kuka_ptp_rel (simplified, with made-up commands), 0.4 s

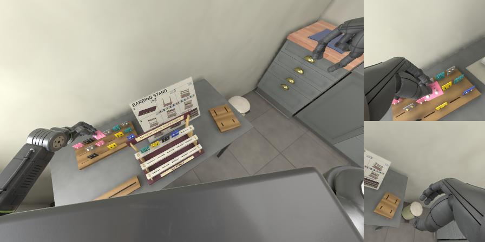R joints 75 105 -42 126 98 -80 26, 360 -399 1371, 0 0 -100, 100 0 0, 36, tips 13 15 104, 20 63 105, 5 63 105, -9 34 56, -18 32 50. L joints -12 54 -2 110 43 -53 49, 450 361 1004, 5 -34 -94, -93 -37 9, 0, tips 12 -34 105, 20 -44 106, 5 -45 106, -8 -35 48, -18 -34 44. Torso joints 921. Base. Camera 119 -10 1575, 51 -7 -86, -14 -99 0

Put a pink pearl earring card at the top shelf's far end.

R: GRIP(36.0)
L: PTP_REL {A1 7.92, A2 -3.41, A3 -4.16, A4 9.15, A5 0.28, A6 -8.69, A7 6.28}
